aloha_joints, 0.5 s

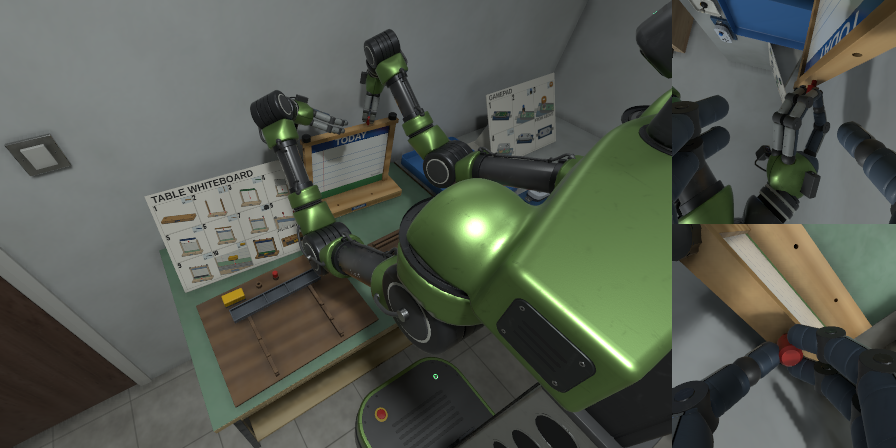R joints -10 59 75 -25 -103 -141, 749 -137 321, 2 10 -99, -77 64 5, 3, tips 0 -10 145, 12 11 147, -12 9 147. L joints 0 46 89 43 -83 -134, 709 20 371, -5 -89 -45, 99 1 -14, 73, tips 0 45 146, 12 -44 147, -12 -45 147. Torso joints 539. Base. Camera -41 460 874, 58 -35 -73, -51 -86 1
[-0.006, 0.808, 1.545, 0.743, -1.449, -2.344, 0.58, 0.000, 0.045, 0.146, 0.012, -0.044, 0.147, -0.012, -0.045, 0.147, -0.172, 1.029, 1.304, -0.440, -1.794, -2.455, 0.03, 0.000, -0.010, 0.145, 0.012, 0.011, 0.147, -0.012, 0.009, 0.147, 0.539, 0.000, 0.000, 0.000]

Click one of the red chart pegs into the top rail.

[-0.006, 0.809, 1.543, 0.743, -1.449, -2.345, 0.58, 0.000, 0.046, 0.146, 0.012, -0.045, 0.147, -0.012, -0.045, 0.147, -0.170, 1.025, 1.301, -0.438, -1.789, -2.455, 0.00, 0.000, -0.003, 0.142, 0.012, 0.004, 0.144, -0.012, 0.003, 0.145, 0.539, 0.000, 0.000, 0.000]
